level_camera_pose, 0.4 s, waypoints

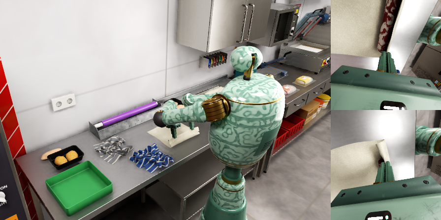R 215 1039 1635, 18 96 -20, 65 -27 -71, 2. L 89 1038 1526, 19 96 -19, 65 -27 -71, 2. Base. Camera 1105, 1 48 88, 100 -3 0
R554760659518596480565473429002 L522759631519596481565473429002 B500500500

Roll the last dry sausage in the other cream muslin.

R550760663522594476563467430004 L519760635523594476564467430004
